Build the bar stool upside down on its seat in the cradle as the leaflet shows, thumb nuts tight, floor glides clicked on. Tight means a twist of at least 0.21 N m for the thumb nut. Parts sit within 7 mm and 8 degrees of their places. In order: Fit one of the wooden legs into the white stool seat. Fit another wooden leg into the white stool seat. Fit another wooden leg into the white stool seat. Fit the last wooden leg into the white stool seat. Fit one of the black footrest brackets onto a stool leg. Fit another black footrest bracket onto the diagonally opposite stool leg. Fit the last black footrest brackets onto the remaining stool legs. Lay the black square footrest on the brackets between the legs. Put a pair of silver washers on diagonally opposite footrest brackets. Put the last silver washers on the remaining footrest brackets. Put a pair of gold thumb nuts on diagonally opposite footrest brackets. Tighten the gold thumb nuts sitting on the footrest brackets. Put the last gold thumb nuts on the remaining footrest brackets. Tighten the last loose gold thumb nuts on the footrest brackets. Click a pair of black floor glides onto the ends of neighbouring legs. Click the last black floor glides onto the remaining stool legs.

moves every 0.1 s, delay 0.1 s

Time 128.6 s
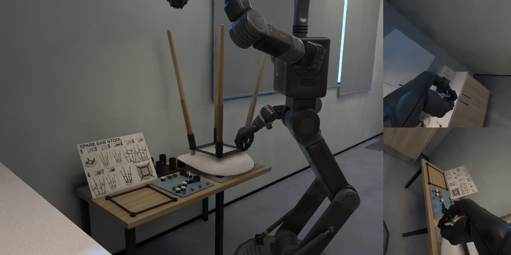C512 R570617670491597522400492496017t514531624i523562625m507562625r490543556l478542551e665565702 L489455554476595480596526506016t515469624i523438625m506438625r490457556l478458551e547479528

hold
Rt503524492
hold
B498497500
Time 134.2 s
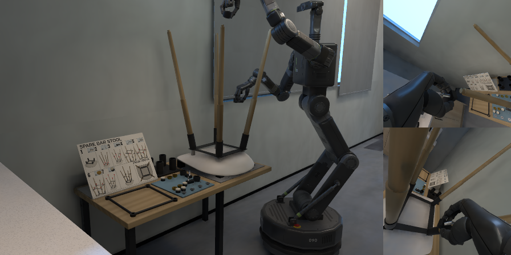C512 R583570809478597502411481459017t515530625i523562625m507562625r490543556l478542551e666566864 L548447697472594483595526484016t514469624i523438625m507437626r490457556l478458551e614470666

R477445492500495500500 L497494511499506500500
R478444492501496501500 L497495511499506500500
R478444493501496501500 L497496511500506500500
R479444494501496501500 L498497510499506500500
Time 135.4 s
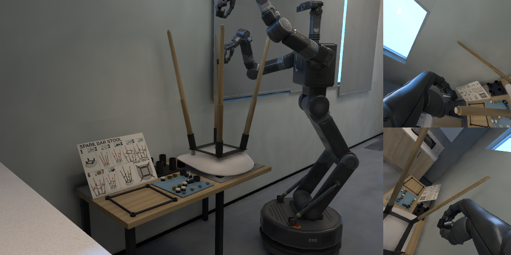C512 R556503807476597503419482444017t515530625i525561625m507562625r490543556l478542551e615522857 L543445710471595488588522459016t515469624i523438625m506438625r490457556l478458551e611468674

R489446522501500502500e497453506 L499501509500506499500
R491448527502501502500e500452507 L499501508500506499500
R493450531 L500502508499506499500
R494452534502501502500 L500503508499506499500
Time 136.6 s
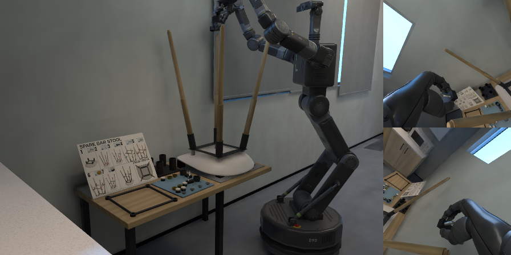C512 R546451842472596510417482447017t515530625i525561625m507562625r490543556l478542551e617474857 L541451718472596491579518442016t515469624i523438625m507438625r490457556l478458551e608470678

hold
hold
hold
L503498499
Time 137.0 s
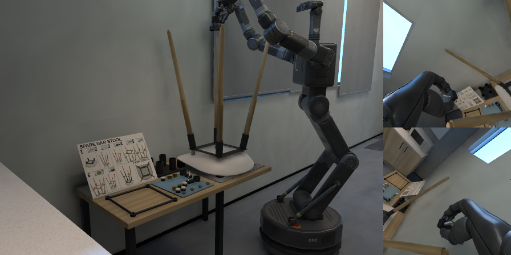C512 R546451842472595511417482447017t515530625i525561625m507562625r490543556l478542551e617474857 L541451718472596491579518442016t515469624i523438625m507438625r490457556l478458551e608470678

R503498499 L504498499
R504497498 L505497498
hold
hold
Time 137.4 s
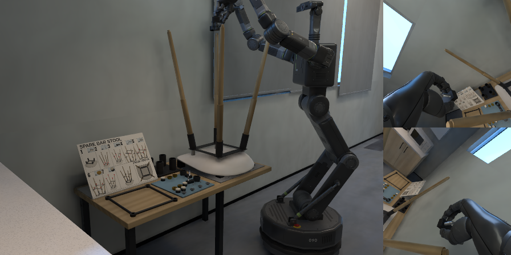C512 R546451842472595511417482447017t515530625i525561625m507562625r490543556l478542551e617474857 L542451718472596491579518442016t515469624i523438625m507438625r490457556l478458551e608470677

hold
hold
R509501505501500501500 L509502493498500501500
R517504512502500501500 L517504487497500501500
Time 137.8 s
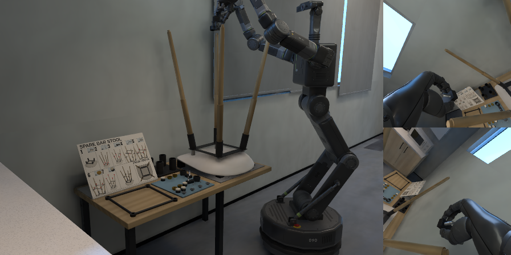C512 R547450842472595511417482447017t515530625i525561625m507562625r490543556l478542551e617474857 L542450718472596491579518442016t515469624i523438625m507438625r490457556l478458551e608470677

R522505516503500502500 L521505483497500501500
R522504515503500502500e510509520 L521505485497500501500
R514502509502500501500e509505514 L514503490
R506501503e505500507 L506502496
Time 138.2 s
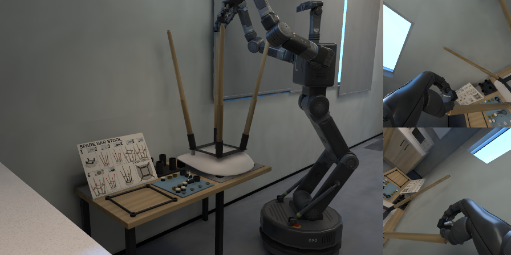C512 R554453848470594514418482446017t515530625i525561625m507562625r490543556l478542551e620479864 L549453712471595487579517441016t515469624i523438625m507438625r490457556l478458551e610474670

R500506498e503504505 L500507500
R500513497 L499513502
R501517496 L501516502
R502515496 L503515503
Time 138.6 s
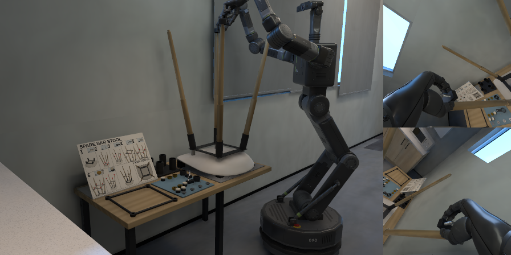C512 R554456848470594515418482446017t515530625i525561625m507562625r490543556l478542551e622481868 L550456712471595487579516441016t515469624i523438625m507438625r490457556l478458551e610477668

R502509497 L503509502
hold
hold
hold
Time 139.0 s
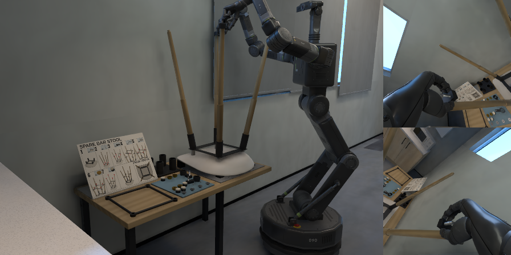C512 R555461847470594515418482446017t515530625i525561625m507562625r490543556l478542551e622485869 L550460713471595487579516441016t515469624i523438625m507438625r490457556l478458551e609480667

R501512496500501500500 L501513502500498499500e501507495
R500528492500503499500 L500528506499496499500
R498541490500506499500 L498541509499494499500
R497545489500508499500 L497546511500492499500
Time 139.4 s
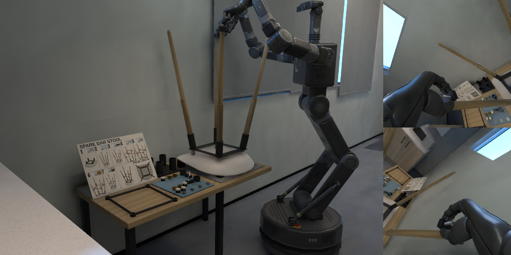C512 R554466846471594515416482448017t515530625i525561625m507562625r490543556l478542551e622490871 L550466714472595486581515443016t515469624i523438625m507438625r490457556l478458551e609483665

R496548489500509498500 L497548511500491498500
R497547488500510498500 L498548510500490498500
R497548487500510498500 L498548510500490498500
R496547487500510498500 L497548510500490498500
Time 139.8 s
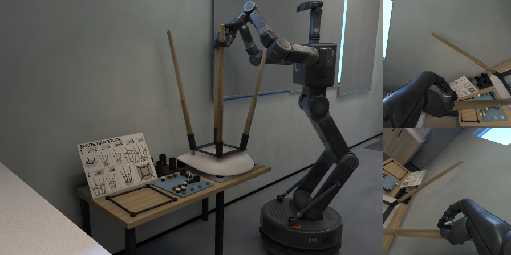C512 R552485842475595518410484459017t515530625i525561625m507562625r490543556l478542551e624502874 L548485718476595482587513453016t515469624i523438625m507438625r490457556l478458551e608494664

R496547488500510497500 L497547511500490498500
R496547488500510498500 L497548512500490498500
R496549488500510498500 L497548511500490498500e498520505
R496548488500510498500e503520498 L496548511500489498500
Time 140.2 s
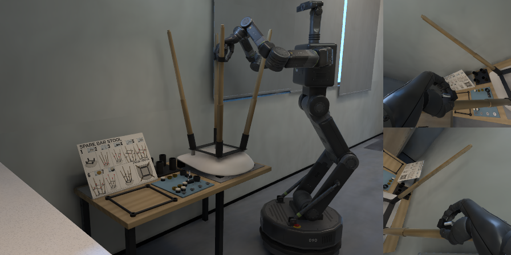C512 R551505837481596522405487472017t515530625i525561625m507562625r490543556l478542551e626513874 L547506723482596479593511466016t515469624i523438625m507438625r490457556l478458551e607504665

R496548488500510498500 L497548510500489498500
R496547488500510498500 L497548511500490498500
R496549487500511498500 L497548511500490498500
R496547488500510498500 L496547511500490498500
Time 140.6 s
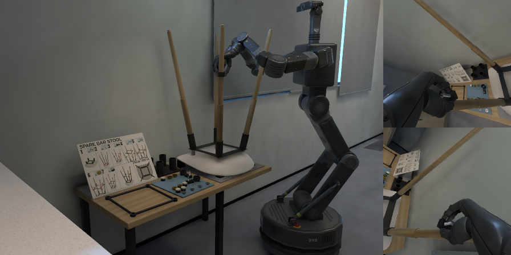C512 R549526833487596524401490486017t515530625i525561625m507562625r490543556l478542551e626522872 L545526727488597477598508481016t515469624i523438625m507438625r490457556l478458551e607513668

R496547488500509498500 L497547510499490499500
R496545489501509499500 L498546510499491499500
R498540490501506499500 L499541509500494499500
R500535492500503500500 L500536507
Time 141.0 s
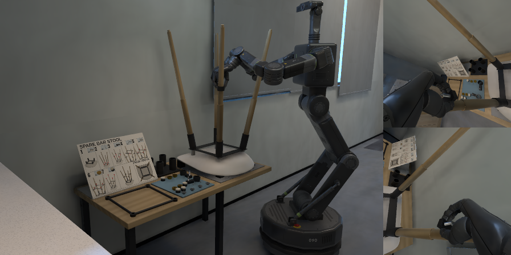C512 R547546828493597525400493500017t515530625i525561625m507562625r490543556l478542551e626531868 L544545732493597475600505494016t515469624i523438625m507438625r490457556l478458551e606522674

R501530493 L501529505e503512503
R501526494 L502526505e503510502
R501519495 L501520504
R501514496 L501514503
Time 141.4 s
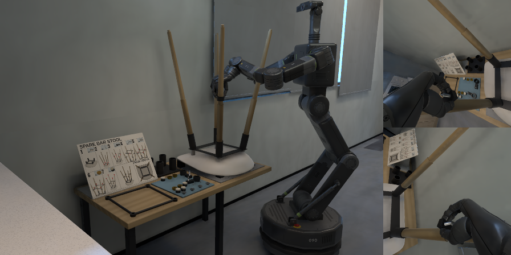C512 R546559826494597525400493502017t515530625i525561625m507562625r490543556l478542551e628537866 L543559735495597475600505496016t515469624i523438625m507438625r490457556l478458551e607528676

R501507497 L501507501
hold
hold
hold
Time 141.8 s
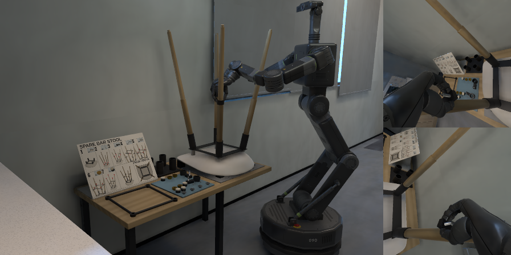C512 R546563825494597525400493503017t515530625i525561625m507562625r490543556l478542551e629539865 L543563736495597476600505496016t515469624i523438625m507438625r490457556l478458551e608530677

hold
hold
L500498499
Li499510497m498510496
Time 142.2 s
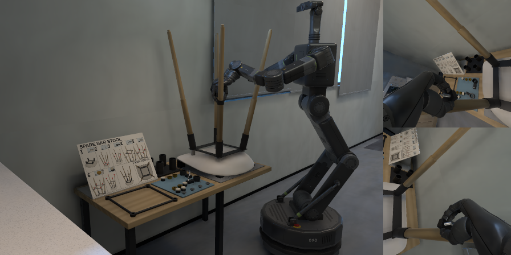C512 R546563825494597525400493502017t515530625i525561625m507562625r490543556l478542551e629539865 L543563735495597476600505496016t515469624i523438625m507438625r490457556l478458551e608530677

hold
R500498499
hold
R501498499 L501499499
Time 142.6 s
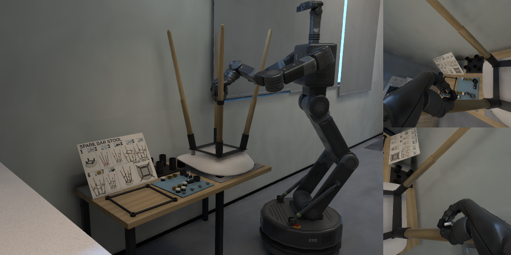C512 R546563825494597525400493502017t515530625i525561625m507562625r490543556l478542551e629539865 L543563735495597476600505496017t515469624i523438625m505438625r490457556l478458551e608530677

Rt501513497i499494498m499494498 Lt500488497i499505498m500505498
Rt499500500i500499500m500499500 Lt501500500i500501500m500501500
Rt500499500i500501500m500501500 Lt500501500i500499500m500499500
Rt500499500i500502500m500502500 L501499499t500501500i500498500m500498500
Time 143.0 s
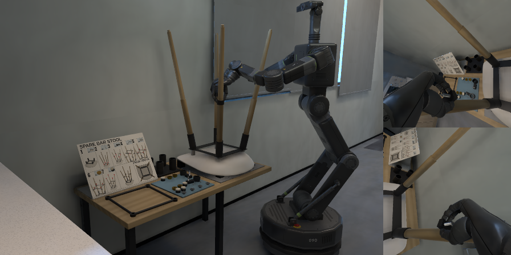C512 R546563825494597525400493502018t515529625i525562625m507562625r490543556l478542551e628538865 L543563735495597476600505496018t515471625i523437625m505437625r490457556l478458551e608530677

Rt500499500i500503500m500502500 Lt500501500i500498500m500498500
Rt500498500i500503500m500503500 Lt500502500i500497500m500497500
Rt501494499i500507500m500507500r500498504l501498502 Lt500506499i500494500m500494499r500501504l500501503
Rt501495499i499506500m500506500l500499503 Lt500505500m500495500
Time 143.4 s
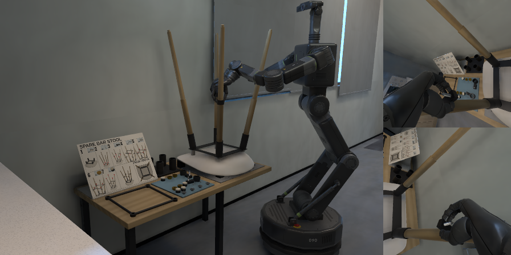C512 R546563825494597525400493502023t514527625i525565625m507565625r490543556l478542551e628538865 L543563735495597475600505496023t515473625i523435625m506435626r490457556l478458551e608530677

Rr500498507l500498506 Lt500503500r500502507l501502506
Rt500499500l500499504 Lm501499500
R501491499t500501500r500500504 L501495500r500499503l500500503
R501478498t500501500r500500502l501500502 L501487500r500500502l500500502
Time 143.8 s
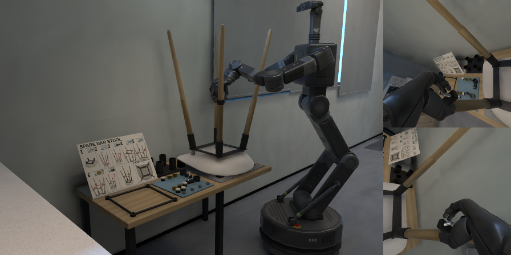C512 R546563825494597525400493502034t515522624i524571625m507571626r490540563l478540557e628538865 L543563735495597475600505496033t515477624i523430625m506430625r490459563l479461557e608530677

R502466497t500503500i500498500m500498500r500500502l501499503 L501480501r500500502
R504461497t500509498i500495499m499495498r500500501l501500501e489482500 L501476501r500501502
R515466497500497501500t500503500i500498500m500498500r500500501l500500501 L502475501l500500501
R533477496499494502500t500509498i499496499m500496499r500500499l500500499 L502473501
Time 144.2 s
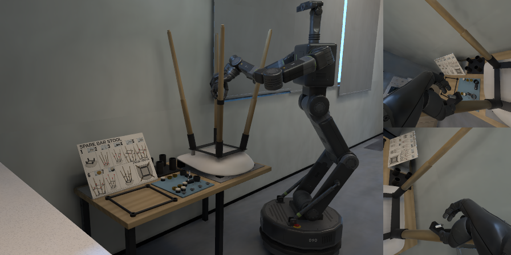C512 R547552824494597525400493502028t515526624i524568625m506569625r490540565l479539559e625534865 L543557736495597475600505496033t515477624i523429625m506430625r490459565l478461559e606528678

R547495496498491502500t500497501i500501500m500501501r500500501l500500501 L507474501
R552511497498491501500 L514476502499501499500
R549526497498492500500r500500501 L523485501499502498500
R545536497499493499500 L530495498499503497500e503498490
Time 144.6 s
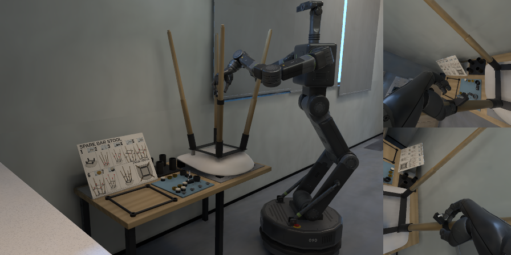C512 R562549822488597522401490492025t515527624i523568625m506568625r490540566l479539559e634534873 L546547736495597475600504496033t515477624i523429625m506430625r490460566l478460559e605523678

R540542497500495499500 L532503492499503497500
R536545497500497498500 L531506485500502497500
R533547497500497498500 L529507480501501497500
R532548497501497498500e529507509 L528508477501500496500
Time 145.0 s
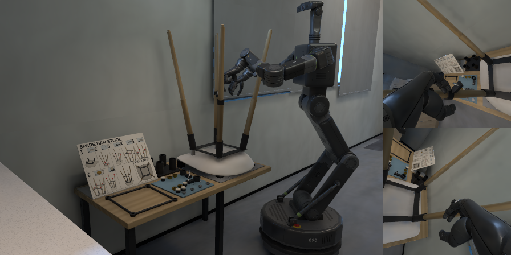C512 R578565821488597521402491485028t515526624i524568625m506568625r490540566l479539560e649539881 L558547734497597474600501492033t515477624i523429625m506430625r490460566l478460559e607524672

R532547496501498498500e526507506 L526507476
R533546495501498498500e524508504 L525507475501499497500
R535545493500498498500 L525507475501499496500e518498472
R537543491500497499500 L526507476501499496500e517491473
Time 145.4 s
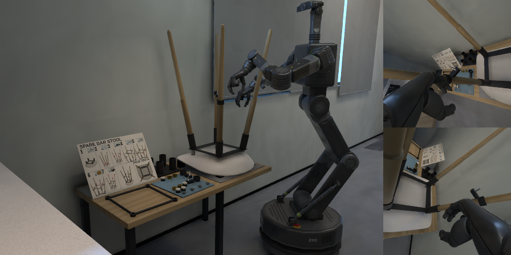C512 R591585820490597521402494481028t515526624i524568625m506568625r490540566l479539560e660543883 L568550725501597476600497492033t515477624i523429625m506430625r490460566l478460559e614527662

R539541488500497499500 L527506478500499497500e518492473
R541539485500496499500 L528506480500499497500e519498476
R539533484500496499500 L526506483500499497500e517500482
R535526485500497500500 L521505487
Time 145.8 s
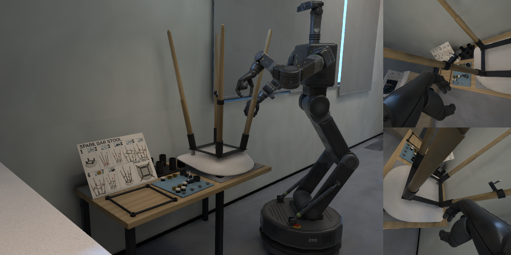C512 R607602815490597521403495477028t515526624i524568625m506568625r490540566l479539560e669547883 L579553716505597477600493493033t515477624i523429625m506430625r490460566l478460559e621525651

R526517488500498500500 L514503492500500498500
hold
R503501499 L501500499
hold
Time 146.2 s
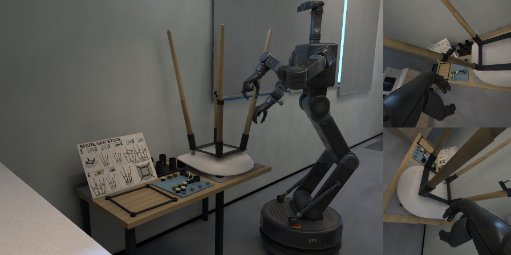C512 R618610811490597521404495473028t515526624i524568625m506568625r490540566l479539560e675551881 L586555712508597477599491494033t515477624i523429625m506430625r490460566l478460559e626525647

hold
hold
hold
R499500500 L500499501
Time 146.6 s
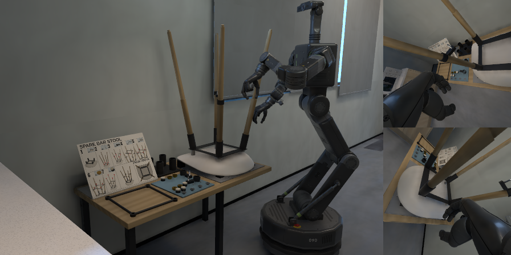C512 R618610811490597520404496474028t515526624i524568625m506568625r490540566l479539560e675551881 L586555712508597477599490494033t515477624i523429625m506430625r490460566l478460559e626525647

R498501501 L499500501
hold
hold
hold
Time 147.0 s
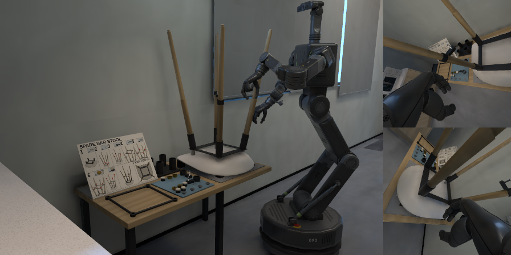C512 R617610811490597521404496474028t515526624i524568625m506568625r490540566l479539560e675551881 L585555712508597477599490494033t515477624i523429625m506430625r490460566l478460559e626525647

hold
B500502498
B500506495
R500499499 B501511491
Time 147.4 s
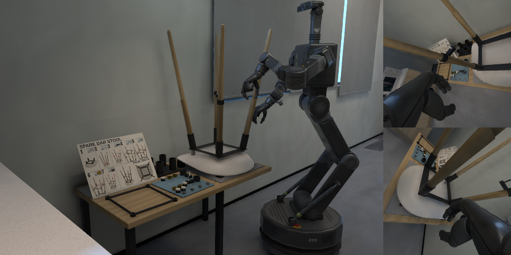C512 R617610811490597520404495474028t515526624i524568625m506568625r490540566l479539560e675551880 L585555712508597477599490494033t515477624i523429625m506430625r490460566l478460559e625525647

B502515487
B502519483
B502524479
B502528476
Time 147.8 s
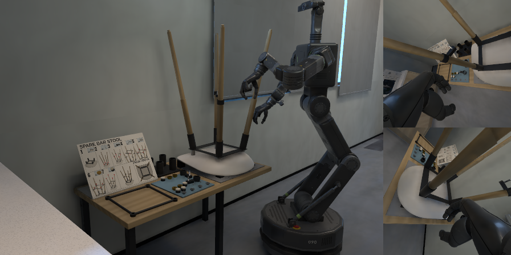C512 R618610807491597521403495477028t515526624i524568625m506568625r490540566l479539560e679551875 L583555710507597476599490490033t515477624i523429625m506430625r490460566l478460559e621525643

B503532473
B504535470
B504539466
B504543462
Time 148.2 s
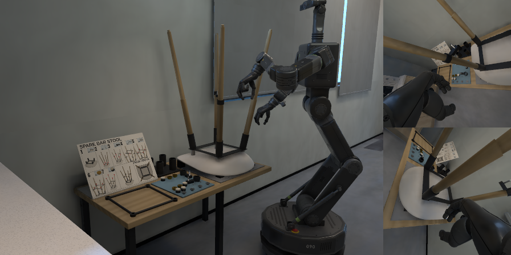C512 R621610799492597521401495485028t515526624i524568625m506568625r490540566l479539560e686551862 L578555705505597476598490482033t515477624i523429625m506430625r490460566l478460559e610525636

B505547459
B506550457
B506553454
B506555451
